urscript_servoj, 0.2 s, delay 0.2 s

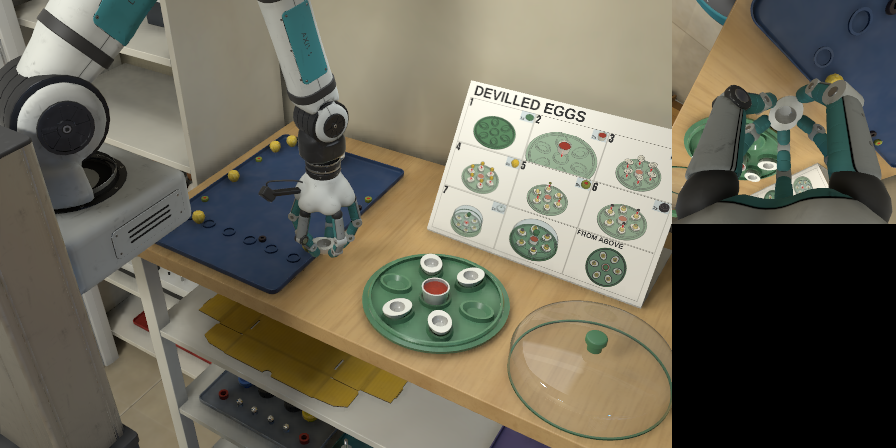R joints 20 41 124 1 15 -10, 436 -134 75, -1 0 -100, 98 -18 -1, 36, tips 0 -27 147, 35 -11 146, 15 20 147, -16 21 147, -23 -8 146. Torso joints 863. Base. Camera -402 -757 867, 66 47 -58, 56 -83 -4
servoj([0.3465, 0.7224, 2.1690, 0.0103, 0.2579, -0.1712])
rq_move(196)
set_thumb([0.000, -0.027, 0.147])
set_index([0.035, -0.011, 0.146])
set_middle([0.015, 0.020, 0.147])
set_ring([-0.016, 0.021, 0.147])
set_little([-0.023, -0.008, 0.146])
set_torso([0.863])
set_base([0.000, 0.000, 0.0000])

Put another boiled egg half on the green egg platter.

servoj([0.4970, 0.7808, 2.0154, 0.0037, 0.3476, -0.0121])
rq_move(220)
set_thumb([0.000, -0.023, 0.145])
set_index([0.030, -0.010, 0.145])
set_middle([0.012, 0.015, 0.144])
set_ring([-0.012, 0.017, 0.145])
set_little([-0.020, -0.006, 0.145])
set_base([0.000, 0.000, 0.0002])
